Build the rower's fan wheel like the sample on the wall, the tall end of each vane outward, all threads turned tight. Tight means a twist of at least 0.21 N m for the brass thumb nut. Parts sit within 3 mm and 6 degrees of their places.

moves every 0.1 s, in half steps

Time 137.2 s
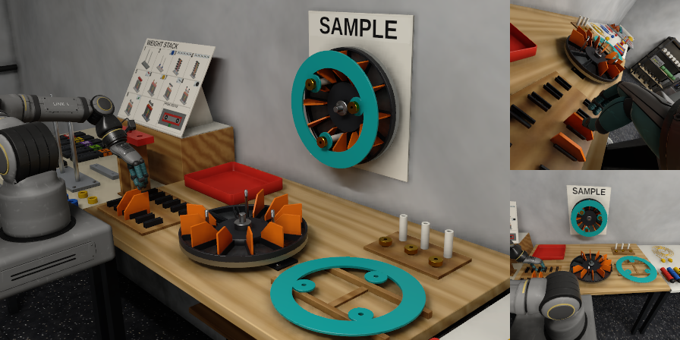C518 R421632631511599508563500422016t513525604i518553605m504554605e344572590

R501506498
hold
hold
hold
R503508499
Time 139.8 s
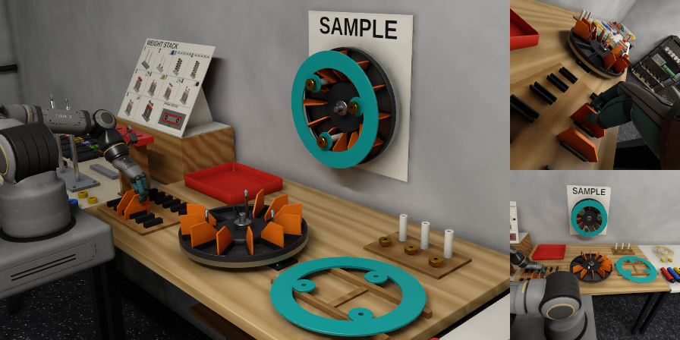C518 R421641631511599509563500422000t513533604i518546605m504546605e345576591

R501460498
R503426499500496500500
R506396499500492500500e491456484
R515380496500480500500e490446479
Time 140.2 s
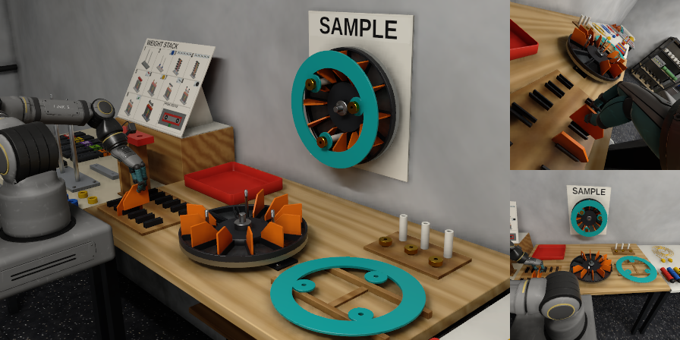C518 R421632631511599509564500423000t512533605i517545605m503545606e344571589

R531380490499468502500e494440477
R559396482498458503500e505438482
R582414477496454502500
R601438470496454502500
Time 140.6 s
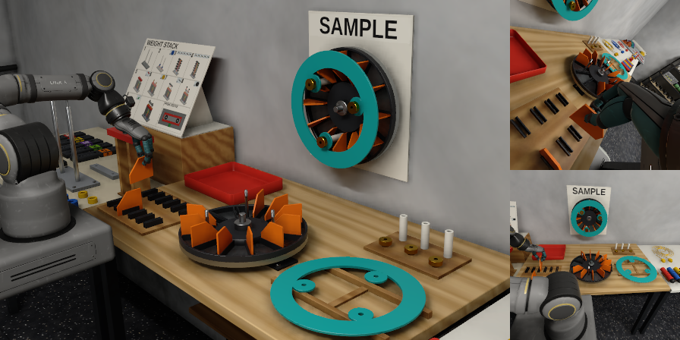C518 R428614629507599510579501438000t512533605i517545605m503545606e345561586

R613458467497454501500
R620476464497452501500
R623488464497452501500
R624494465497452501500
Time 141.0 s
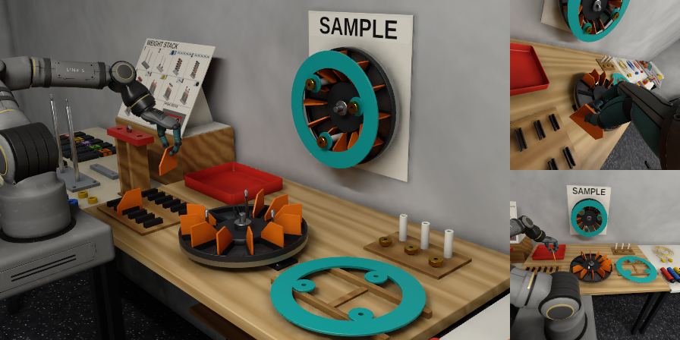C518 R446608624503599510592501461000t512533605i517545605m503545606e353551587

R624498465497452501500
R624500465498454499500
R624504465498452499500
R620514467498452499500
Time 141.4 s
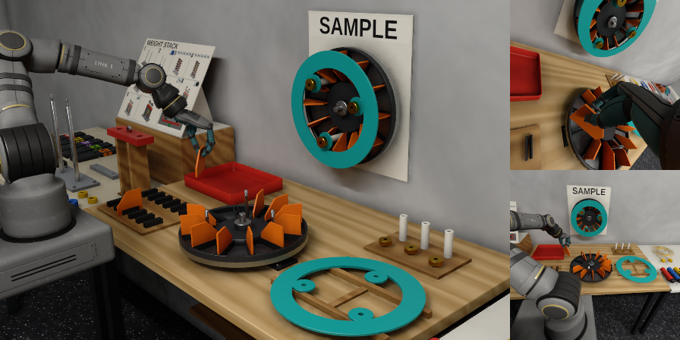C518 R466608618501600508599501487000t512533605i517545605m503545606e370539587

R614530469498454499500
R588560476498458499500
R557586484498466499500
R527596492500478500500
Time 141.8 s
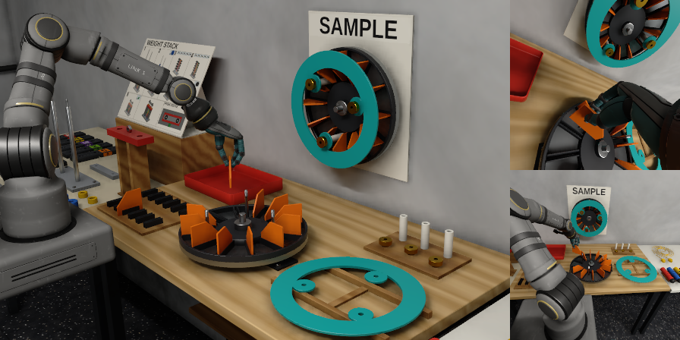C518 R482616614499600506599500511000t512533605i517545605m503545606e391533583

R511590498
R503570499
R500548500
R500526500
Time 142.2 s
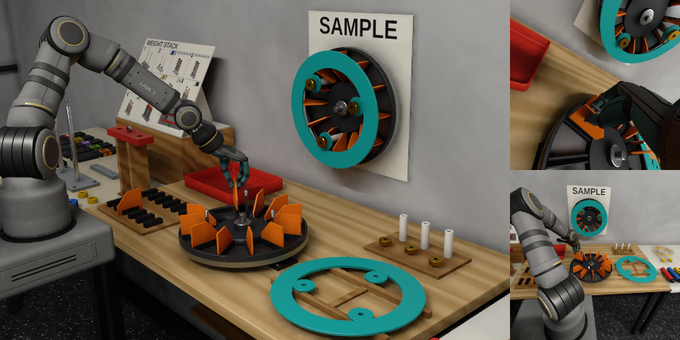C518 R483629614499600506599500516000t512533605i517545605m503545606e399535584

hold
hold
hold
R503498502497496498500
R505498503494494498500
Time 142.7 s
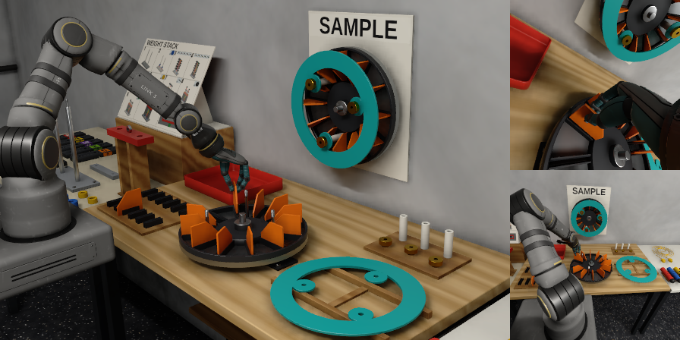C518 R483630614499600506599500516000t512533605i517545605m503545606e400535584

R505500503492494497500
R502504501496496499500
R500510500
R501514498
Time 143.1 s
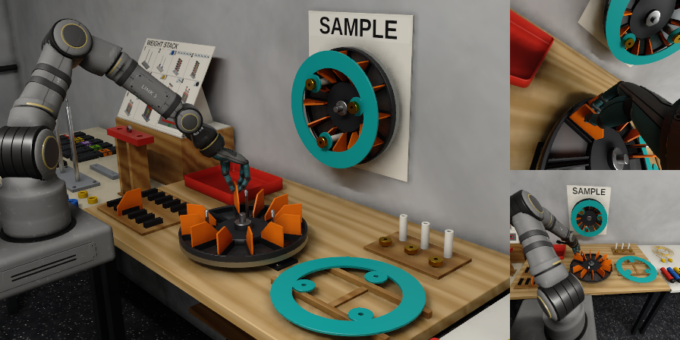C518 R484631614500600503598500519000t512533605i517545605m503545606e400536585

R502516501
R501516503
R499516502504500501500
R498516496509500501500
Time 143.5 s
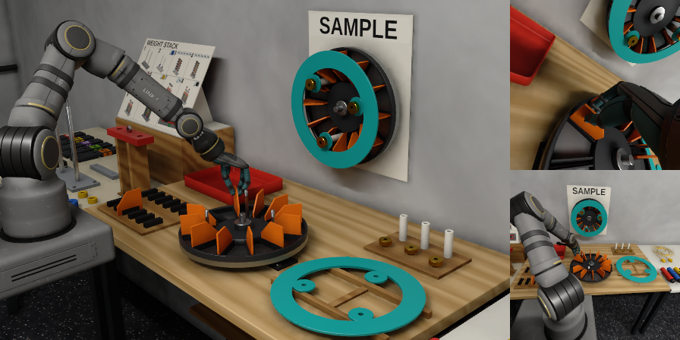C518 R483634615499600503598500519000t512533605i517545605m503545606e401537585

R501514491510500502500
R501510491510500502500
R502506494
R499502497504500501500
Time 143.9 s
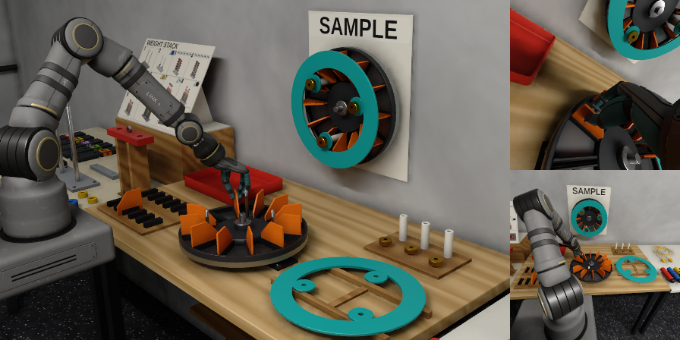C518 R483636613498600509598500519000t512533605i517545605m503545606e407535581

hold
hold
R501500498
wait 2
Rt500504499i500498500m500498499
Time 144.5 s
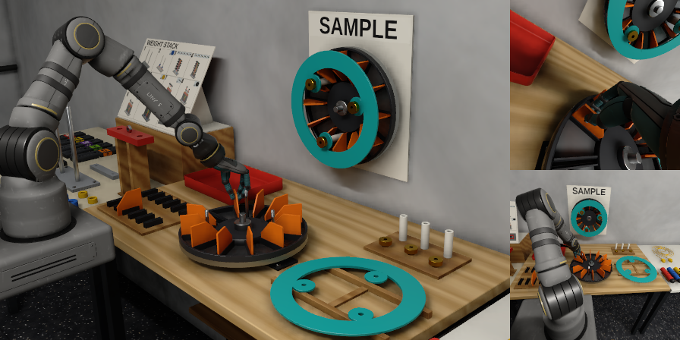C518 R483636613498600510598500519000t512533605i517545605m503545606e408534580

Rt499500500i500499500m500499500
Rt500499500i500501500m500501500
Rt500498500i500502500m500502500
Rt500498500i500503500m500503500
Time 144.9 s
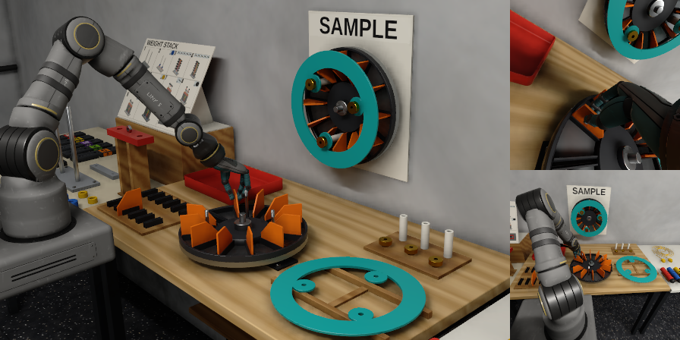C518 R483636613498600510598500519004t512530605i517547606m503547606e408534580

Rt500497500i500503500m500503500
Rt500494500i500506500m500507500
R500498500
Rt501497500
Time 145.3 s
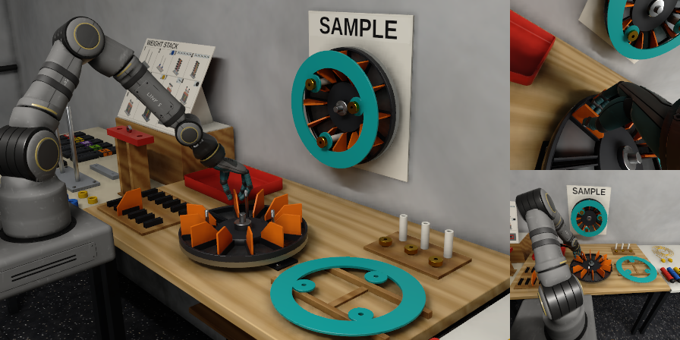C518 R483636613498600510598500519015t512525605i517552606m503553606e408534580

hold
hold
Rm500500499
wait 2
R501490498
R501474498
R497448501500504500500
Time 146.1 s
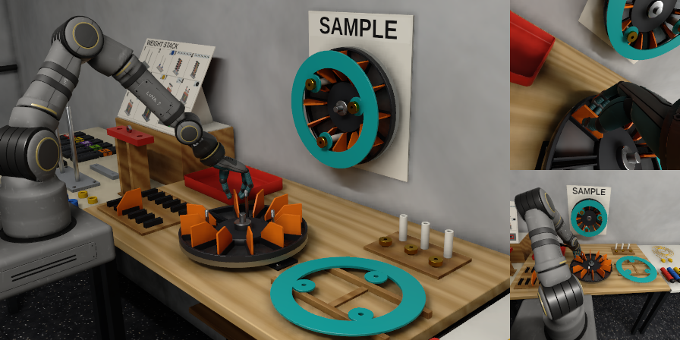C518 R483634613498600510598500519016t513525605i517553606m503554605e407534580

R491420503500510500500
R466414513500522500500
R434432525502532501500e355526550
R404460536502542501500e337554560
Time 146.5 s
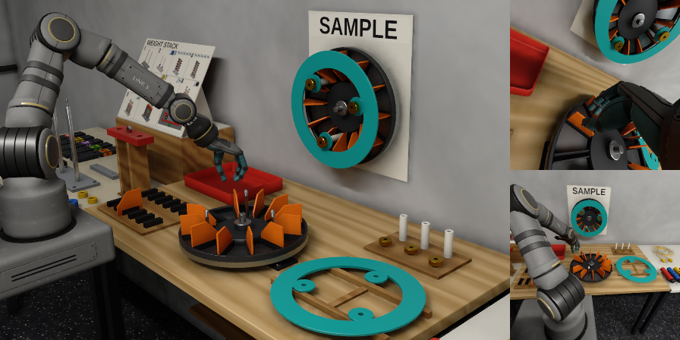C518 R479623615499599510600500510016t513525605i517553606m503554605e392533584

R390480543503546499500
R384490544501548498500
R384496544501548498500
R383498543501546498500
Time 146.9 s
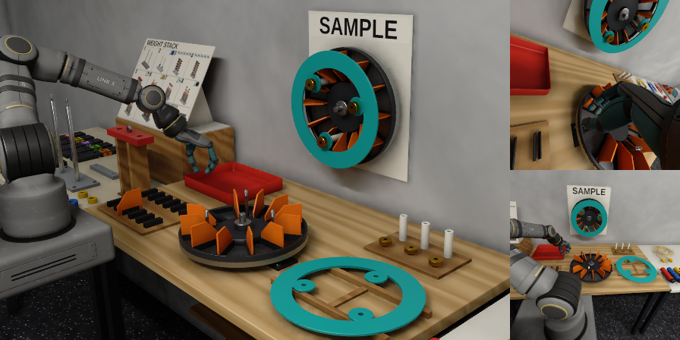C518 R461620622502599511599500484016t513525605i517553606m503554605e365546591

R383500543501546498500
R383500543501546498500
R384500544500548500500
R384502544502548501500
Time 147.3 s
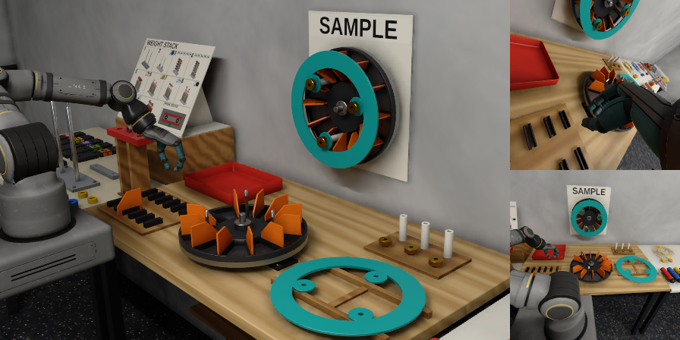C518 R441620629506599511591499459016t513525605i517553606m503554605e350559589

R385506542502548501500
R388516542502546501500e473550496
R395532539502544501500
R414548533502542501500
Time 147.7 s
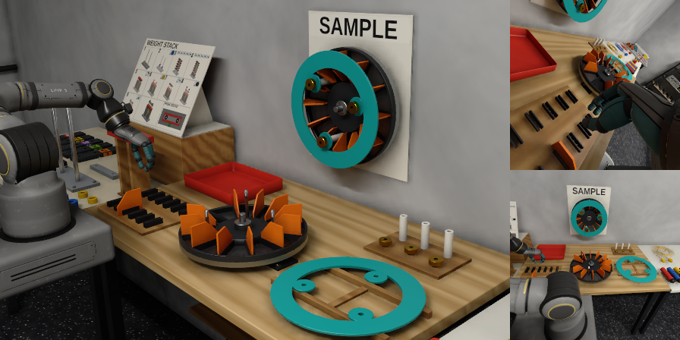C518 R422622636509599510577499436016t513525605i517553606m503554605e344567588

R441562522502536501500
R466560513499528502500
R487550505499518502500
R496532502
